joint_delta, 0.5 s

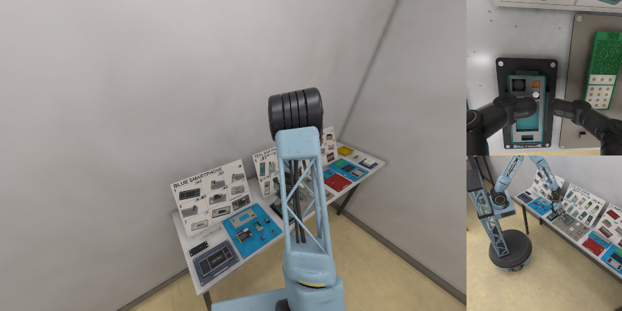R joints -1 33 -26 121 26 27 25, 586 -213 851, 4 -7 -100, 36 -93 8, 15, tips 0 -21 158, 30 122 160, 0 17 160, -30 120 161. Torso joints 464. Base. Camera 27 190 1634, 82 -13 -56, -16 -99 0

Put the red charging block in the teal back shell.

R677506568448568510343501t500500500i500503498m500500500r500505496 B500500500
